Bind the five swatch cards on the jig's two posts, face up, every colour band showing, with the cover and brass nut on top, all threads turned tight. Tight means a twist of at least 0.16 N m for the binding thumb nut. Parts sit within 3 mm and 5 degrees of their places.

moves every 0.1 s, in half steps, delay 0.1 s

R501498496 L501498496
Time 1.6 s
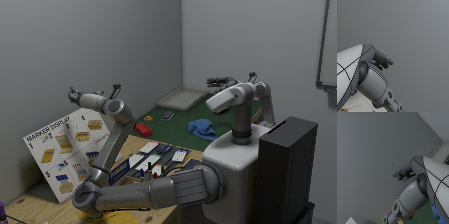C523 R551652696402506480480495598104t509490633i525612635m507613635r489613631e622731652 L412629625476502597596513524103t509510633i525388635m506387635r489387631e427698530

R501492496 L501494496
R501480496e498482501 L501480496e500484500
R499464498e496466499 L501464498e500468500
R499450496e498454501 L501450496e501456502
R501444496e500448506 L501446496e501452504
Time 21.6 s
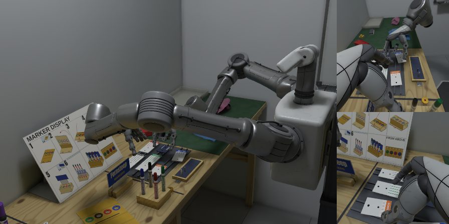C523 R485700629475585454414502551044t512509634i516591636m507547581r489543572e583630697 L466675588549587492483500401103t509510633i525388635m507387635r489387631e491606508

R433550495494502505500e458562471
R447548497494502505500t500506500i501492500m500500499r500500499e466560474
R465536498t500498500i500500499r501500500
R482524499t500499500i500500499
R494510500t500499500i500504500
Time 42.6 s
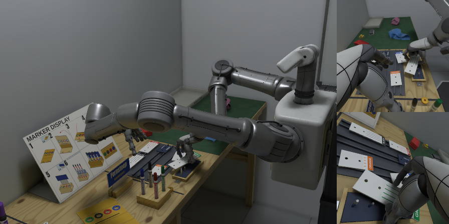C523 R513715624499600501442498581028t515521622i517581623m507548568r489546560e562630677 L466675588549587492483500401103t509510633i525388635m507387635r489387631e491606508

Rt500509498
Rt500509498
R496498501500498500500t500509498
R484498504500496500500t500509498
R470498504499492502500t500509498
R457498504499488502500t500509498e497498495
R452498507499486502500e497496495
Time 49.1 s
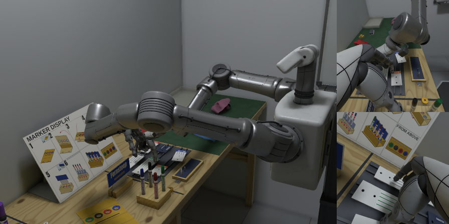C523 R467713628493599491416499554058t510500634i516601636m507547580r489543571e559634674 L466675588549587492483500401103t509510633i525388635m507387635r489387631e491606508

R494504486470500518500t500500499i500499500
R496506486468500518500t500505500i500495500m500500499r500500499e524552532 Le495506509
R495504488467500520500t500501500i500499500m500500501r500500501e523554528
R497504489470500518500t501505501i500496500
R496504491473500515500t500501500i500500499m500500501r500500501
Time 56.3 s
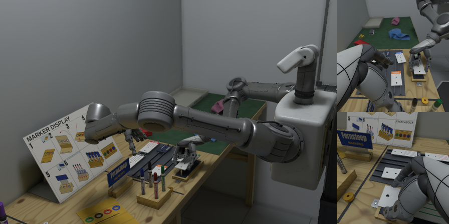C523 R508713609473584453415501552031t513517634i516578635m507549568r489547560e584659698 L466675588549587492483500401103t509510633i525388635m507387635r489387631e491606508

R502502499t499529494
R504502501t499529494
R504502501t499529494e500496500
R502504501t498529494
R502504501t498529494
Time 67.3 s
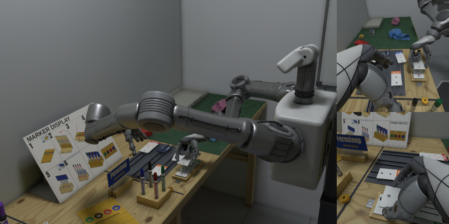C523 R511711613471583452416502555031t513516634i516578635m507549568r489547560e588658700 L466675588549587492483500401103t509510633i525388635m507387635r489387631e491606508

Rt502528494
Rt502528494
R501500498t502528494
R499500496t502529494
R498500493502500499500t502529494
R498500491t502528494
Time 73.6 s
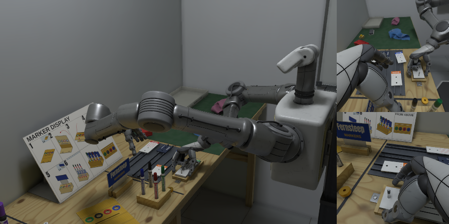C523 R508720609473585454416502554040t512512634i516589635m507547580r489543571e583664696 L466675588549587492483500401103t509510633i525388635m507387635r489387631e491606508

R502480501
R501466502
R498454506e498460508
R488452521e503450511
R476460539
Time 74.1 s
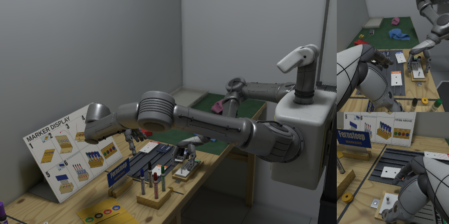C523 R507712610473585454416502554040t512512634i516589635m507547580r489543571e583659697 L466675588549587492483500401103t509510633i525388635m507387635r489387631e491606508

R461476562
R450488579499498502500e531472523
R445494588497498503500e531478522
R442498592e528482519
R442498592499498502500e518484511
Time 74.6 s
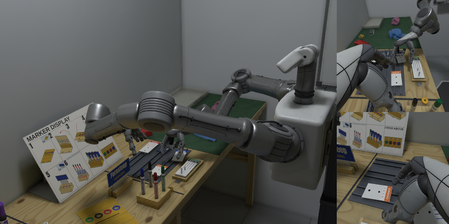C523 R495708629473584453415502553040t512512634i516589635m507547580r489543571e590650702 L466675588549587492483500401103t509510633i525388635m507387635r489387631e491606508

R442498593499498504500e510486507
R440500591
R442504592
R443508588499500502500
R447514583497500503500e478496489
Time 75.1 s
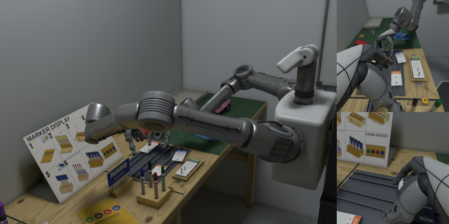C523 R479709654473583452414502552040t512512634i516589635m507547580r489543571e593645704 L466675588549587492483500401103t509510633i525388635m507387635r489387631e491606507

R455522570
R462524558499500502500
R474516540
R486512525
R495506511
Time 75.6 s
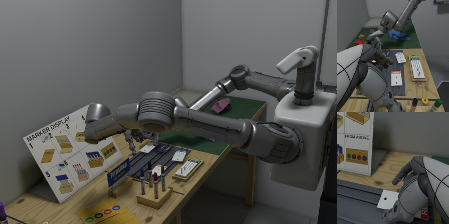C523 R468714670472582450414502551040t512512634i516589635m507547580r489543571e588644701 L466675588549587492483500402103t509510633i525388635m507387635r489387631e491607507

hold
hold
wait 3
R503500497
hold
hold
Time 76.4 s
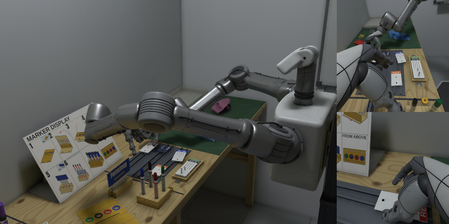C523 R468715670472582450414502551040t512512634i516589635m507547580r489543571e587645701 L466675588549587492483500401103t509510633i525388635m507387635r489387631e491607507

hold
R498510493
R493522488
R490530483
R490532483
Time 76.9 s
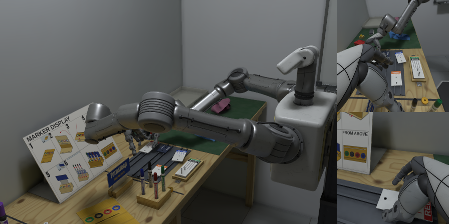C523 R466718669472582450414502551040t512512634i516589635m507547580r489543571e586648700 L466675588549587492483500401103t509510633i525388635m507387635r489387631e491607507

R495526488
R500514494
R502506499
hold
hold
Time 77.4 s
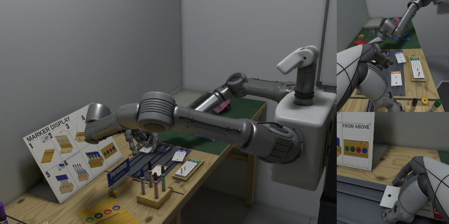C523 R465723666472582450414502551040t512513634i516589635m507547580r489543571e584653698 L467674588549587492483500402103t509510633i525388635m507387635r489387631e491607507

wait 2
Ri500498500
Rt501503500i500495500
Rt501507500i500492500
Rt502510500i500490500
Ri500495500
Rt500499500i500499500
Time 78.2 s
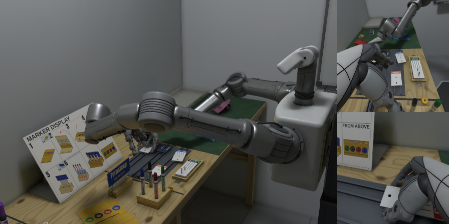C523 R465723666472582450414502551033t513516634i516582636m507547580r489543571e584653698 L467675588549587492483500402103t509510633i525388635m507387635r489387631e491607507

Rt500507499i501490498m500500499r500500499
Rt500517497i502479495m500500496r500500497
Rt501526495i503473493
Rt502527495i503476494m500500497r500500497
Rt502529494i503474493m500500497r500500497
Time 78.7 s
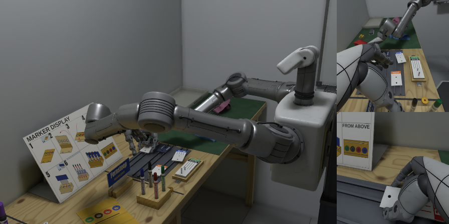C523 R465723666472582450414502551031t513516634i516578635m507547577r489543569e584653698 L466675588549587492483500402103t509510633i525388635m507387635r489387631e491607507

Rt502528494m500500497r500500497
Rt502528494m500500497r500500497
Rt502528494m500500497r500501497
R502494501t502528494m500500497r500501497
R504486501t502528495m500500497r500501497
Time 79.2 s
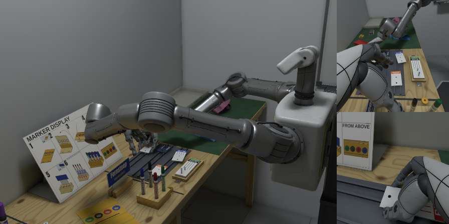C523 R465723666472582450414502551031t513516634i516578635m507548572r489544564e584653698 L466675588549587492483500401103t509510633i525388635m507387635r489387631e491607507

R508474494t502528494m500500497
R517464486t502528494m500501497r500501498
R530458469t502528494
R543460452t502528494r500502499e517486513
R556466437500500500500t502528494e523492515
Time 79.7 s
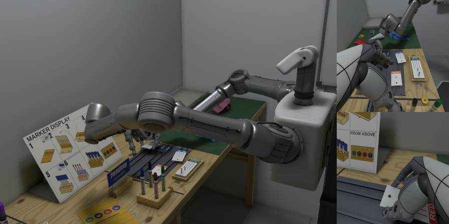C523 R470714660471582451414501552031t513517634i516578635m507549568r489545561e588649701 L466675588549587492483500401103t509510633i525388635m507387635r489387631e491607507

R565472427t501528494e521498512
R570476422501500498500t501528494e518500511
R571480421501502498500t501528494e514502508
R571490421t501528494e507508504
R568490422501500498500t501528494
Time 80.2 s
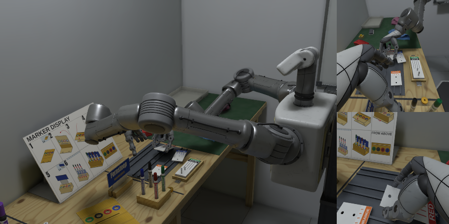C523 R486709642471582452415501553031t513517634i516578635m507549568r489547560e593650704 L466675588549587492483500402103t509510633i525388635m507387635r489387631e491608507

R571500421t501528494
R571504421501500498500t501528494
R568506422t501528494e484520489
R565506427501500496500t501528494
R553508440t501528494
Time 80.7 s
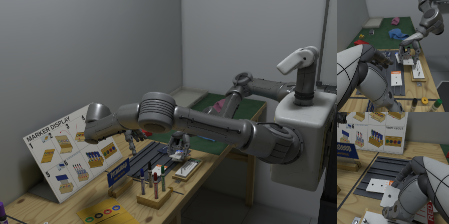C523 R504709622471583453416501554031t513517634i516578635m507549568r489547560e592655703 L466674588549587492483500402103t509510633i525388635m507387635r489387631e491607507

R540510455t501528494
R524508476t501528494
R512506489t501528494
Rt500528494
R502500499t500528494
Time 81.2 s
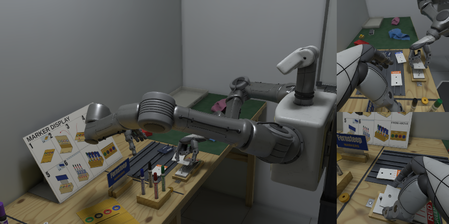C523 R511711613472584453416502554031t513517634i516578635m507549568r489547560e589659701 L466675588549587492483500402103t509510633i525388635m507387635r489387631e491607508

Rt500528494
Rt500528494
Rt500528494
Rt500528494
Rt500528494
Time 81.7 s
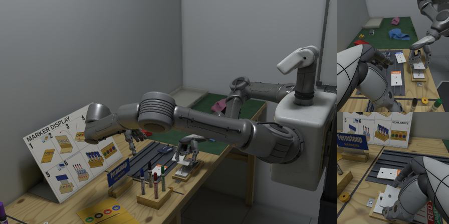C523 R511711613472584453416502554031t513516634i516578635m507549568r489547560e589659700 L466675588549587492483500401103t509510633i525388635m507387635r489387631e491607508

R501498502t500528494
Rt500528494
Rt500528494
Rt500528494
Rt500528494
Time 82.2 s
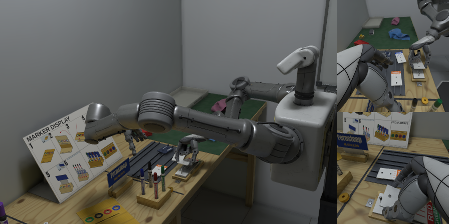C523 R511711613472584453416502554031t513516634i516578635m507549568r489547560e589659701 L466675588549587492483500401103t509510633i525388635m507387635r489387631e491607508

Rt500528494
R502498499504500499500t499528494
R502496499510500495500t499528494e481478493
R501496496515500492500t499528494
R500496494517498490500t499528494
R499496496519498491500t499528494e464460479
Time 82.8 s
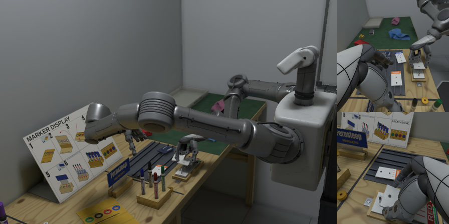C523 R511711613476588460416502554031t513516634i516578635m507549568r489547560e585656699 L466675588549587492483500402103t509510633i525388635m507387635r489387631e491607508

R501496496519498491500t499528494
R501496496520500489500t499528494
R501496498515500490500t499528494
R501496498510500495500t499528494
R502498499507500498500t499528494
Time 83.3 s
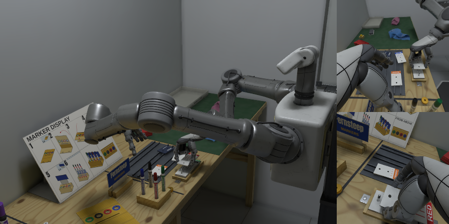C523 R510711613484595474415501553031t513516634i516578635m507549568r489547560e576647693 L466675588549587492483500402103t509510633i525388635m507387635r489387631e491607508

Rt499528494
Rt499528494
Rt499528494
Rt499528494
R502498499t498528494i504473493
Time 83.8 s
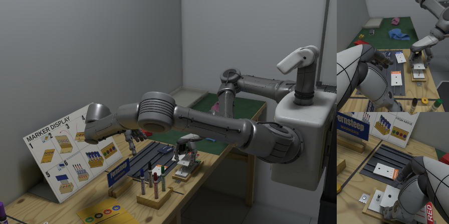C523 R511711613485596476415500553031t513516634i516578635m507549568r489547560e575646692 L466675588549587492483500402103t509510633i525388635m507387635r489387631e491607508

R501500496t498528494
R498500493t498528494
R496500491t498529493
R496500491501500498500t498529493
R498500491t498528493
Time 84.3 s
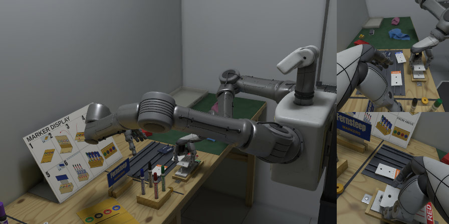C523 R510711611485596476415500553031t513517634i516578635m507549568r489547560e573646690 L466675588549587492483500401103t509510633i525388635m507387635r489387631e491607507

R498498491t498528494i504473492
R498498491t498528494
R496500493502500501500t498528494
R496500493t498528494e489496488
R498500493t498528494
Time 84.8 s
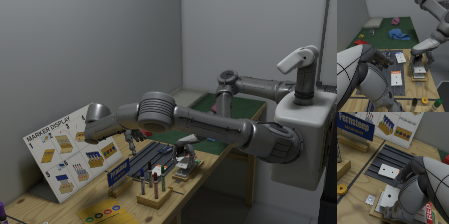C523 R508712609486596477415500553031t513517634i517579636m507549568r489547560e570646687 L466675588549587492483500401103t509510633i525388635m507387635r489387631e491606508

R501502496t498528494
R504506499t498528494
R504504501t498528494
R502504501t498528494
R502502501t498528494
